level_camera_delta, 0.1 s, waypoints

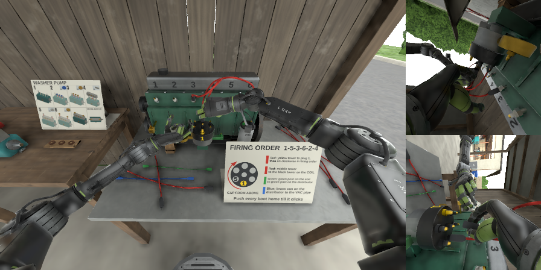R 3 335 514, -47 62 62, -87 -23 -43, 13, tips 14 31 124, 23 58 125, 6 59 125, -10 43 56, -22 42 51. L -98 347 494, 29 -48 82, -95 -20 22, 69, tips 15 -5 124, 24 -88 126, 6 -89 125, -10 -39 64, -22 -40 58. Base. Head 0 41. Camera 676, 0 66 75, 100 0 0

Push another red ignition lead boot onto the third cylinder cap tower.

R481501509503502499487t503529489i498485493m499487494r500500500l500500500 L490498485499506500501t499500500i499499500m500500500r500499502l501500501 B500500500 E500502
